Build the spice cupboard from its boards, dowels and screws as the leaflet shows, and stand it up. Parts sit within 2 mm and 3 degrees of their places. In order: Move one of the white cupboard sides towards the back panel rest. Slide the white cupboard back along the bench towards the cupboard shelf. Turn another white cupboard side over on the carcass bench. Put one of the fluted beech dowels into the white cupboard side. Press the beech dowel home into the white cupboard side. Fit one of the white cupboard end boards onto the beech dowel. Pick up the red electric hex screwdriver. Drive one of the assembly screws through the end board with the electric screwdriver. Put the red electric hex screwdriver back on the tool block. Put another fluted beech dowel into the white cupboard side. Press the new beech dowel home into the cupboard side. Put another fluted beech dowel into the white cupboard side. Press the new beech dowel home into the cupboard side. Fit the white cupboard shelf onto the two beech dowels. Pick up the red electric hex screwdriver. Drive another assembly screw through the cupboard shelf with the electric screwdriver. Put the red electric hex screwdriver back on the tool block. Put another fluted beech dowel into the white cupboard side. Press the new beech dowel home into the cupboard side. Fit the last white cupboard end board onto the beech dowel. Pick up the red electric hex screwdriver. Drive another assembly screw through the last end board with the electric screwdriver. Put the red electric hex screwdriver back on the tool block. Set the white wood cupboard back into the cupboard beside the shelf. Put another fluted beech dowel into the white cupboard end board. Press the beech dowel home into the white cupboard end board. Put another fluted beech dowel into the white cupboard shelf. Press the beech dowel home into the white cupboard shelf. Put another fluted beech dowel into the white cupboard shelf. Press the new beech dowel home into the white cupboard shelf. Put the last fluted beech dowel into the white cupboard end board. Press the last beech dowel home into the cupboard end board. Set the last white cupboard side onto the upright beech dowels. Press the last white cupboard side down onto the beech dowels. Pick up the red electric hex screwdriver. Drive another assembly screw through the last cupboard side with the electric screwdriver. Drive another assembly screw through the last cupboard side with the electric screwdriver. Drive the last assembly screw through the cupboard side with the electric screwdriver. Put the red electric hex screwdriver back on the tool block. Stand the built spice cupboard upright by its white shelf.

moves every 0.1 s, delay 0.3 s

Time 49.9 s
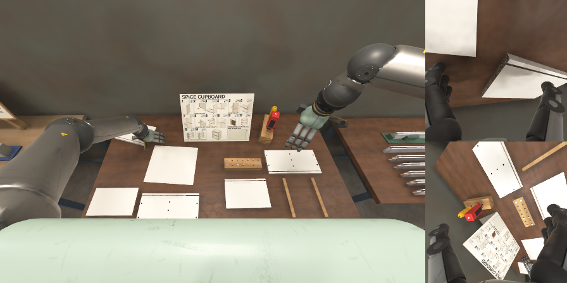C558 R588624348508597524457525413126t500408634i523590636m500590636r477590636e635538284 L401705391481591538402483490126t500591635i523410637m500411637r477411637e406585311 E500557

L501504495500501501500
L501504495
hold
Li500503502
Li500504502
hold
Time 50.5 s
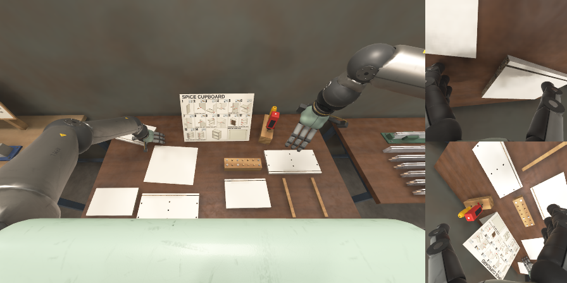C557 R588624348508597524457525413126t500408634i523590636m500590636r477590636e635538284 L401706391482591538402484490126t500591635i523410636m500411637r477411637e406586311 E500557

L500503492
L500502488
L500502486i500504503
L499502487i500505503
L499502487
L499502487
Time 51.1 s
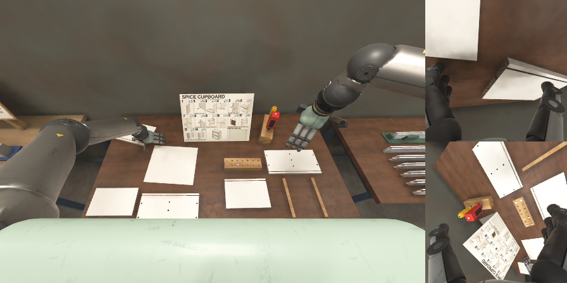C558 R588624348508597524457525413126t500408634i523590636m500590636r477590636e635538284 L401706389482591538402485490126t500591635i523410636m500411637r477411637e403585310 E500557

L499502486i500506504
L499502487
L499502490
hold
hold
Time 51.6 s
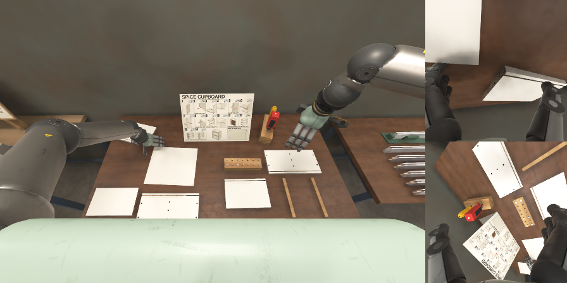C558 R588624348508597524457525413126t500408634i523590636m500590636r477590636e635538284 L401706384482591538402484490126t500591635i523410636m500411637r477411637e399583308 E500557

hold
L499491497
L501481496
L517480490497501501500i500500499
L535487478493501500500i500497498
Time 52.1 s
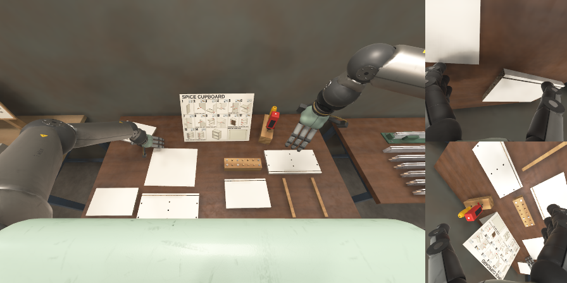C558 R588624348508597524457525413126t500408634i523590636m500590636r477590636e635538284 L401705382482591538402484490126t500591635i523412638m500411637r477411637e397582307 E500557

L548494471491501499500e513494511
L553500469489501498500
L555502469488502498500i500498499
L555504468489502497500
L554504468489501497500
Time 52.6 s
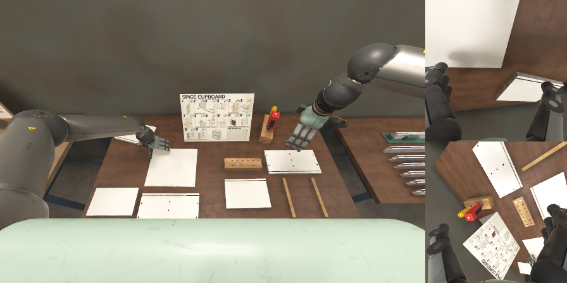C558 R588624348508597524457525413126t500408634i523590636m500590636r477590636e635538284 L417699372483594529402484494126t500591635i523413638m500411637r477411637e396576309 E500557

L553503468489501497500e532509512
L552503469489501497500
L548505472490501498500
L532511481493501498500
L516517490
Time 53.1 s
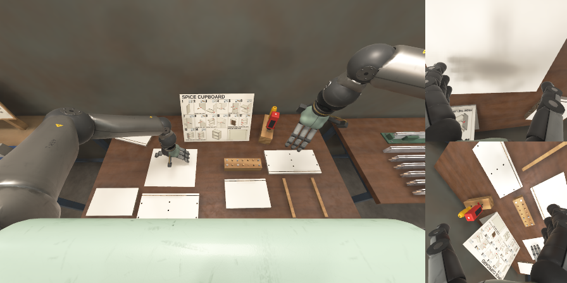C558 R588624348508597524457525413126t500408634i523590636m500590636r477590636e635538284 L447701354488599509401488500126t500591635i523411637m500411637r477411637e409580315 E500557

L505518495
L500513498
L498506499
L499501499500500500500
L499500499
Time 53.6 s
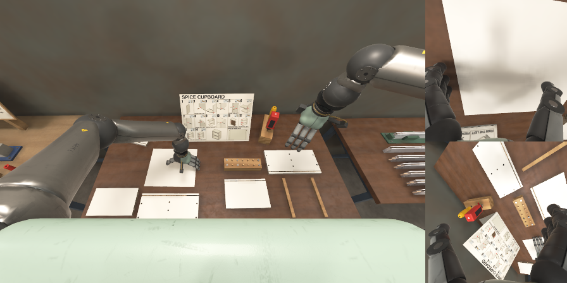C558 R588624348508597524457525413126t500408634i523590636m500590636r477590636e635538284 L460709347490600501400490502126t500591635i523411637m500411637r477411637e420587316 E500557

hold
Lm500500499r500500499
L499501499
hold
L499501499
hold
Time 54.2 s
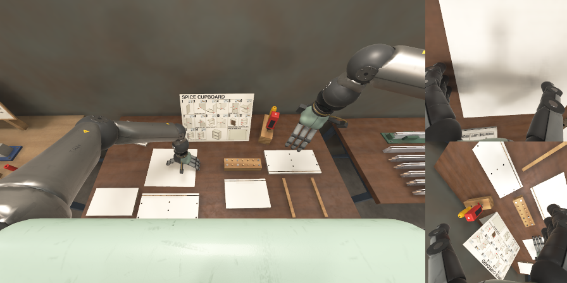C558 R588624348508597524457525413126t500408634i523590636m500590636r477590636e635538284 L460710347491600501400491502126t500591635i523411637m500411637r477411637e421588316 E500557

Lr500500501
Li500501500m500500501
hold
L499501499
L499502499
Lm500501501r500501501
Li500501501
hold
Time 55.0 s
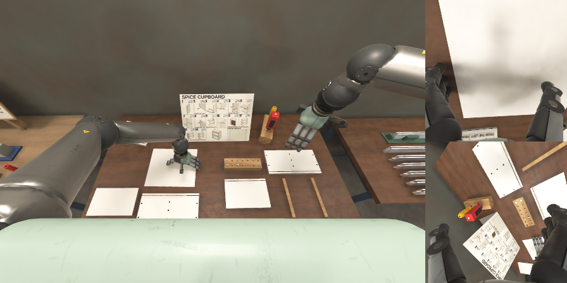C558 R588624348508597524457525413126t500408634i523590636m500590636r477590636e635538284 L460710348491600501400491502126t500591635i523411636m500410637r477410637e420588316 E500557

hold
L495501499r500502500
L491501499i500501501m500502500
L485501499m500502501
L481501499m500503501r500502501
L476501499i500502502
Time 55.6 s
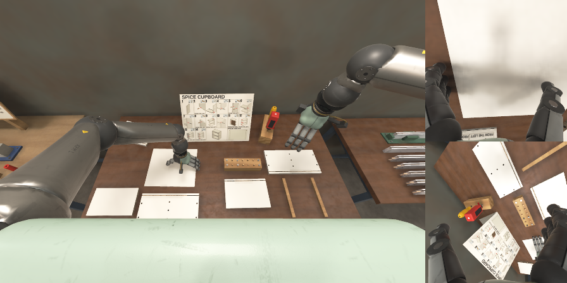C558 R588624349508597524457525413126t500408634i523590636m500590636r477590636e635538284 L459710348492600501400492502126t500591635i523411637m500410637r477410637e420588315 E500557

L473501499i500503502e490496499
L472501499m500503502r500502502
L473501500
L473501499i500504502r500503502
L473501499m500504502
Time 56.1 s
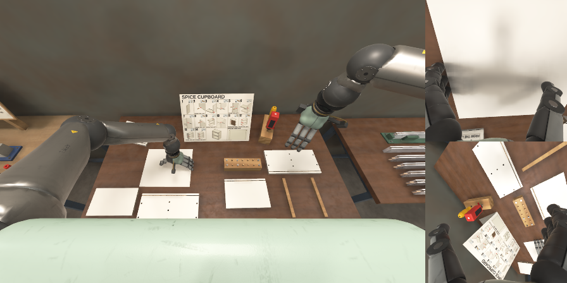C557 R588624348508597524457525413126t500408634i523590636m500590636r477590636e635538284 L448710348492600501400492502126t500591635i523409636m500410636r477410636e413586314 E500557

L472501499i500504502
L472501500i500504502r500503502
L472501500m500503502
L472501499
L472501499
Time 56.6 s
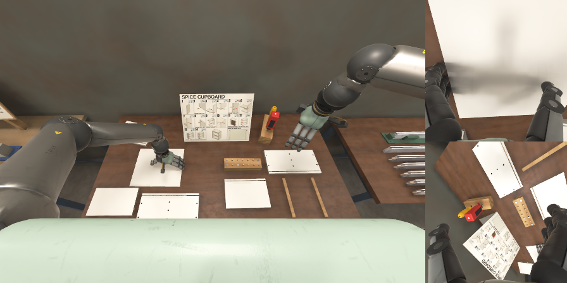C557 R588624348508597524457525413126t500408634i523590636m500590636r477590636e635538284 L435710348492600501400492502126t500591635i523411637m500411637r477411637e405584311 E500557

L473502499i500503502e495496499
L473502499e495498498
L473501499r500503502e494499497
L472501499
L472501499
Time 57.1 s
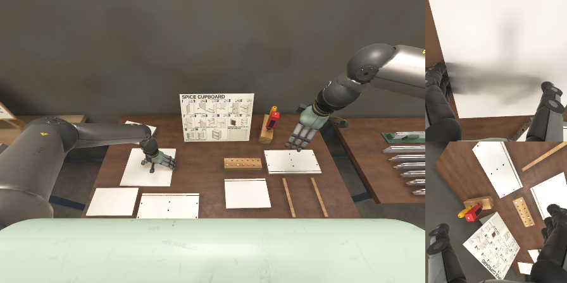C557 R588624349508597524457525413126t500408634i523590636m500590636r477590636e635538284 L422710348492600501400492502126t500591635i523411637m500411637r477411637e398582309 E500557

L472501499
L473502500
L473502499
L473501499
L476501499r500504502
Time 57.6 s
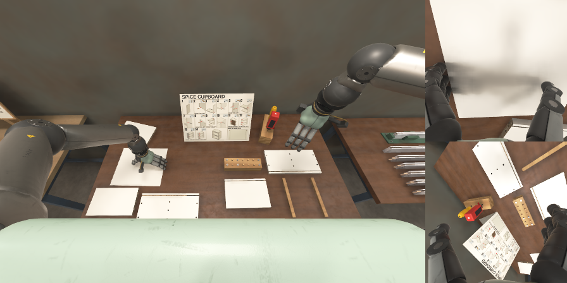C557 R588624349508597524457525413126t500408634i523590636m500590636r477590636e635538284 L408710349492600501400492502126t500591635i523411637m500411637r477411637e393580305 E500557

L480502499
L487501499
hold
hold
Lr500503501
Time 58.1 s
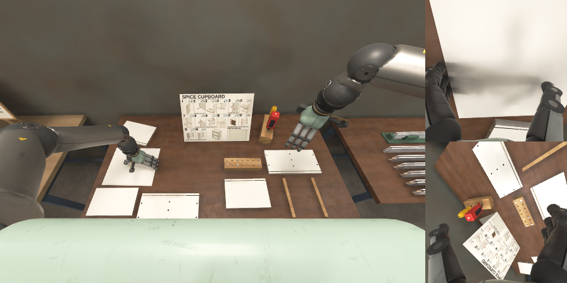C557 R588624349508597524457525413126t500408634i523590636m500590636r477590636e635538284 L398710349492600501400492502126t500591635i523411637m500411637r477411637e389580303 E500557

L498500498m500502502
L499492498
L502483497499501502500
L510476489499508500500i500500499m500500499r500499500
L519475478498515499500i500498499m500499499r500498499
L525481467498522499500m500498498e485487490
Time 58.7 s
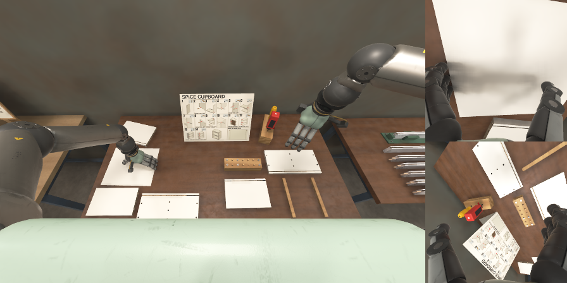C558 R588624348508597524457525413126t500408634i523590636m500590636r477590636e635538284 L397708348491600501400491502126t500591635i523413638m500413638r477414638e388578302 E500557

L531489460497528499500i500498499r500499499
L533493456497531498500r500499500
L533494457497531497500e492501491
L533494457497531497500e494504492
L533493457498530498500
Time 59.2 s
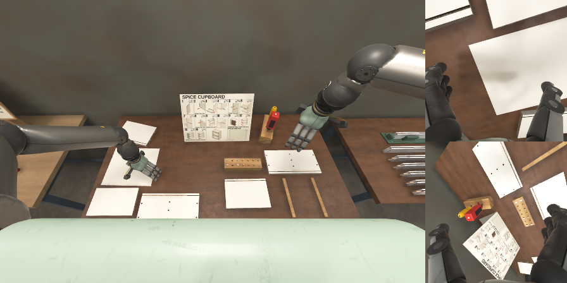C557 R588624348508597524457525413126t500408634i523590636m500590636r477590636e635538284 L410699333493600500409493540126t500591635i523412637m500411637r477412637e380571298 E500557

L533493457498530498500e500505498
L533494456498531497500e501509497
L534494456498531497500e504509501
L533493458499530497500
L529494462499527498500
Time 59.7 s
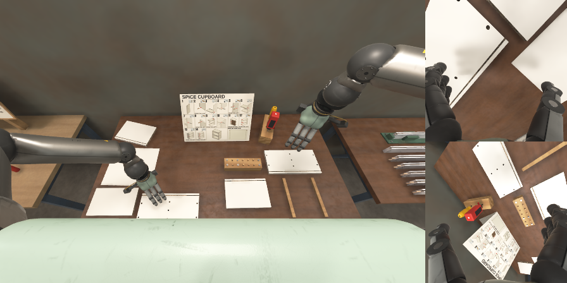C557 R588624349508597524457525413126t500408634i523590636m500590636r477590636e635538284 L428695310496600499446499584126t500591635i523411637m500411637r477411637e378571294 E500557

L525495467499523498500e507514501
L519496476499516498500e505513499
L511498484499510499500
L505499492500505499500
hold
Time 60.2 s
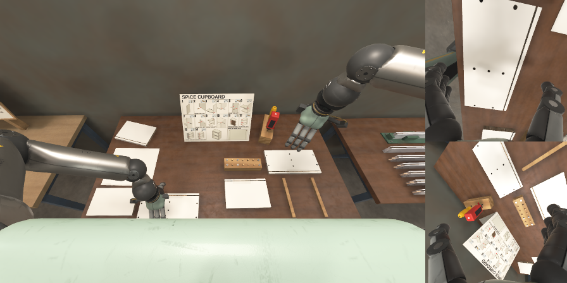C557 R588624349508597524457525413126t500408634i523590636m500590636r477590636e635538284 L444692290500600498494502600126t500591635i523411637m500411637r477411637e381577295 E500557

L499500499500500500500
hold
L500501499
L500508500
L500517501
L501526502
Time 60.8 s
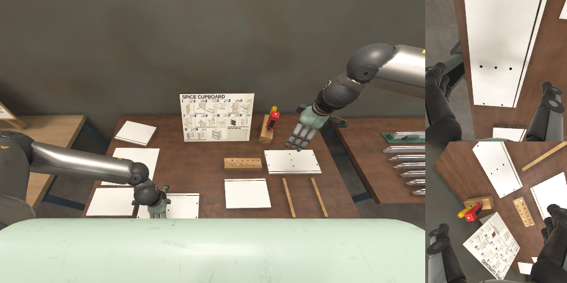C557 R588624349508597524457525413126t500408634i523590636m500590636r477590636e635538284 L446692287501600498500502600126t500591635i523411637m500411637r477411637e382579296 E500557

L501531502
L501527501
L500519500
L500515499
L499512498
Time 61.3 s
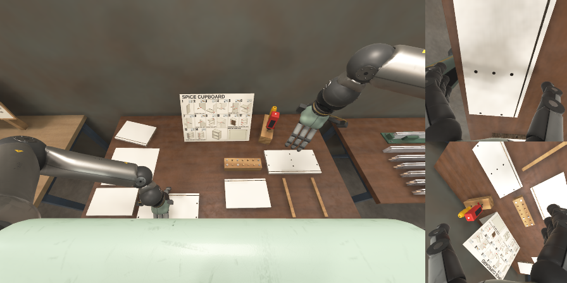C557 R588624349508597524457525413126t500408634i523590636m500590636r477590636e635538284 L447703288500600498500502600126t500591635i523411637m500411637r477411637e385585296 E500557

L499506499
hold
L500500499
hold
hold
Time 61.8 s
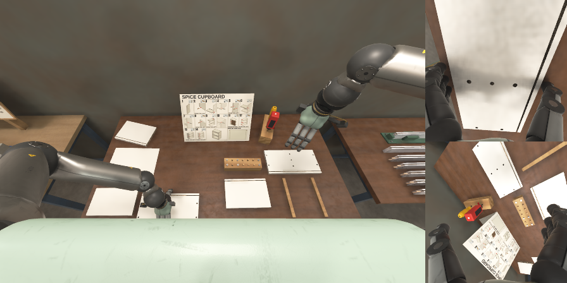C557 R588624349508597524457525413126t500408634i523590636m500590636r477590636e635538284 L447711288501600498500502600126t500591635i523411637m500411637r477411637e387589295 E500557

hold
Lt500496503i500503502m500502502r500504503
Lt500493505i500506505m500506505r500508505
Lt500490507i500510507m500509507r500511507
Lt500488507i500511507m500511507r500512507
Lt500499500i500512506m500512506r500502501
Lt500491504i500505502m500506502r500504501
Lt500472510i500513505m500513505r500513505
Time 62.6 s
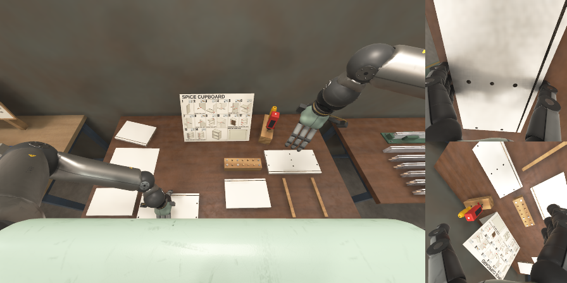C557 R588624349508597524457525413126t500408634i523590636m500590636r477590636e635538284 L447711288501600498500502600126t500586639i523417642m500417642r477418642e387589295 E500557

Lt500453513i500521507m500521507r500522508
Lt500447511i500526508m500526508r500526508
L499500499500500500500i500527508
L499501499m500527508
Lr500527508
hold
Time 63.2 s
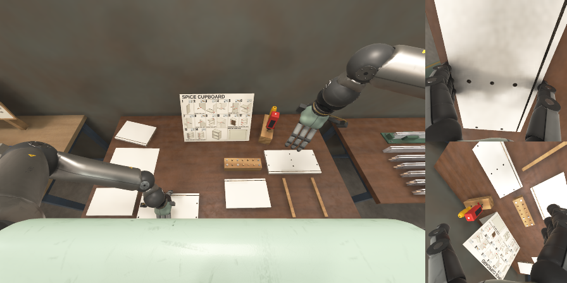C557 R588624349508597524457525413126t500408634i523590636m500590636r477590636e635538284 L447710288501600498500502600126t500583641i523419643m500419643r477419643e387589295 E500557

Lt500475508i500513505m500513505r500513505
Lt500499500i500500501m500500501r500500501
Lt500501500i500499500m500499500r500499500
Lr500500499
Lt500499500i500500499m500500499r500500499
Lt500499500
Lt500503497i500496496m500496496r500495497
Lt500504497i500495496m500495496r500494496
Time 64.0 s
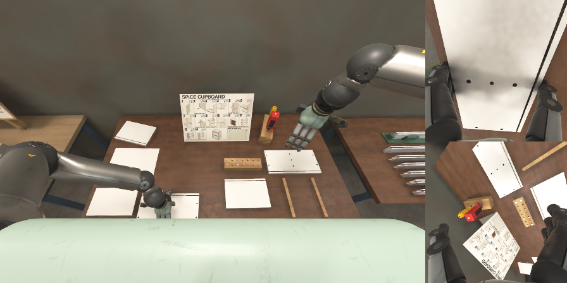C557 R588624349508597524457525413126t500408634i523590636m500590636r477590636e635538284 L447710288501600498500502600126t500586639i523417642m500417642r477417642e387589295 E500557

Lt500504497i500497497m500496497r500496497
L500499499t500501500i500499500m500499500r500499500
Li500501501m500501501r500502501
Lt500499501
hold
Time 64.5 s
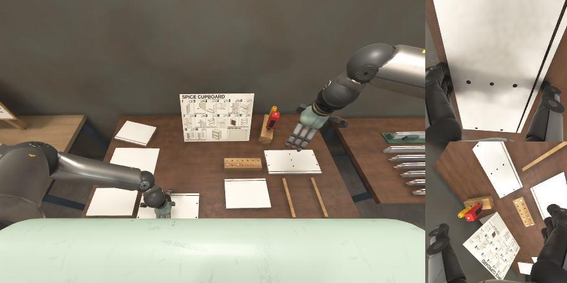C557 R588624349508597524457525413126t500408634i523590636m500590636r477590636e635538284 L447711288501600498500502600126t500589636i523413638m500412638r477412638e387589295 E500557

L500498499
hold
hold
L499499499
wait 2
Lt500497503i500504503m500504503r500502502
Lt500493505i500507505m500508505r500506504
Lt500490506i500510506m500510506r500509506
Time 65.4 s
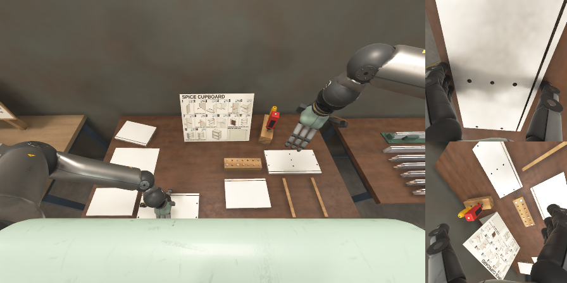C557 R588624349508597524457525413126t500408634i523590636m500590636r477590636e635538284 L447710288501600498500502600126t500588637i523414639m500413639r477414639e387589295 E500557

Lt500490505i500512505m500512505r500511506
Lt500489505i500505502m500504502r500502501
Lt500471510i500513505m500512505r500511504
Lt500453512i500522507m500521507r500520506
Lt500447510i500527508m500527508r500525507
Lt500448510i500528508
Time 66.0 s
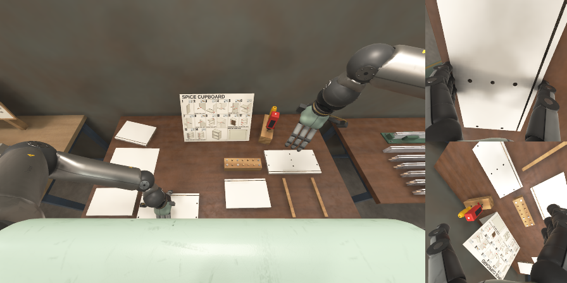C557 R588624349508597524457525413126t500408634i523590636m500590636r477590636e635538284 L447710288501600498500502600126t500585640i523420643m500420643r477419643e387589295 E500557

hold
Lr500525508
hold
hold
L500496498
L500491498
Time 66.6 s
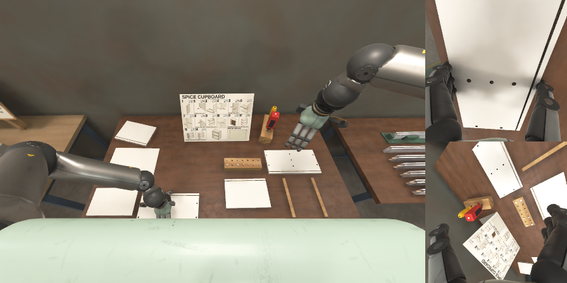C557 R588624349508597524457525413126t500408634i523590636m500590636r477590636e635538284 L447710289500600499500501600126t500582641i523419643m500419643r477419642e387589295 E500557

L500484500
L500480500
R500499498 L500479500e497488504
L501483499e498490505
L500489499t500450509i500529509m500528508
hold
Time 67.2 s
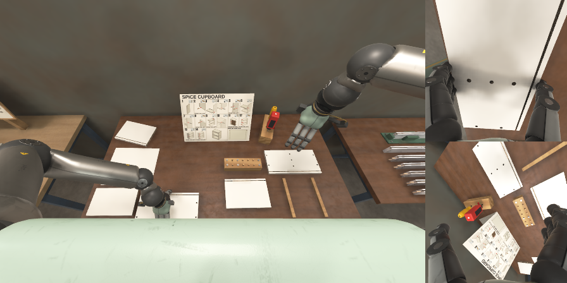C558 R588624349508597524457525413126t500408634i523590636m500590636r477590636e635538284 L447703288501600498500502600126t500582642i523419643m500419643r477419642e385585295 E500557

hold
hold
hold
hold
L500499500
hold
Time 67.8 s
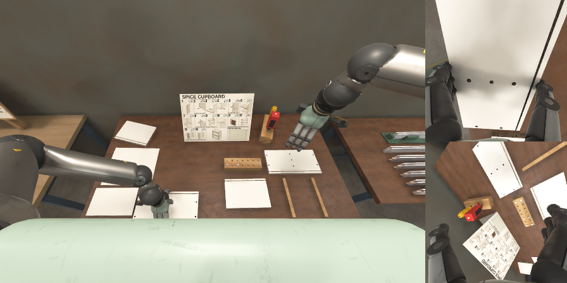C557 R588623349508597524457525413126t500408634i523590636m500590636r477590636e635538284 L447700288500600498500502600126t500582642i523419643m500419643r477419642e384583296 E500557

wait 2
L501498503500508500500
L501499508500517500500
L501499512500525499500
L501499514501531499500e503498503
L501498516501533500500e504498504
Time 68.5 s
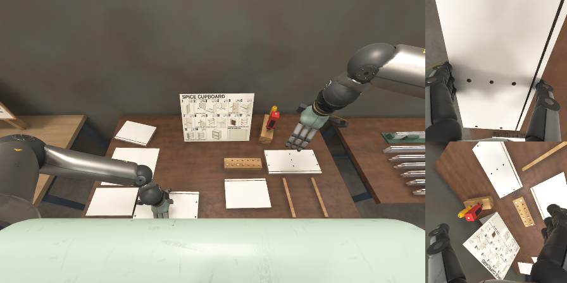C557 R588623349508597524457525413126t500408634i523590636m500590636r477590636e635538284 L447700289500600498505502600126t500582642i523419643m500419643r477419642e385583297 E500557

L501499515501533500500t500451509i500530508m500529508r500526508e508495510
L502499516501533499500e508493511
L501499515500533500500e504498505
L501498515500533500500e505499504
L501499514500534500500e508495509
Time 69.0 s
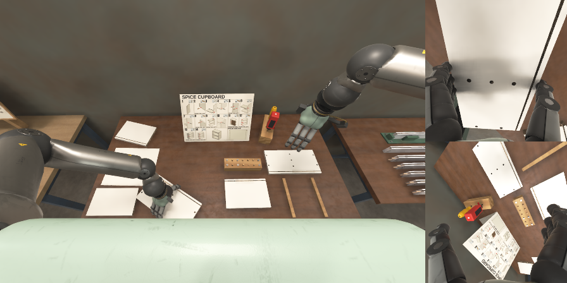C557 R588624349508597524457525413126t500408634i523590636m500590636r477590636e635538284 L448701297500600499558501581126t500582642i523419643m500419643r477419642e388581300 E500557

L501499516501533500500e507497507
L501499516501533500500e504499504
L501498515500533500500
L501499515500532500500
L501504513500529500500e507502504
